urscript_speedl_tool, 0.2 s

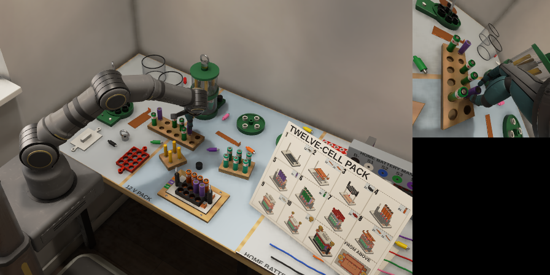R -56 1139 1260, 0 100 0, -18 0 98, 15, tips 13 20 104, 13 59 105, 6 37 62. Base. Camera 2029, 0 69 72, 100 0 0

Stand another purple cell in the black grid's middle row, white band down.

speedl(in_tool([0.000, 0.000, 0.000, 0.00, 0.00, 0.00]), a=5)
rq_move(219)
set_thumb([-0.001, 0.026, 0.000])
set_index([0.000, -0.020, 0.000])
set_middle([0.000, 0.000, 0.000])
set_base([0.000, 0.000, 0.00])
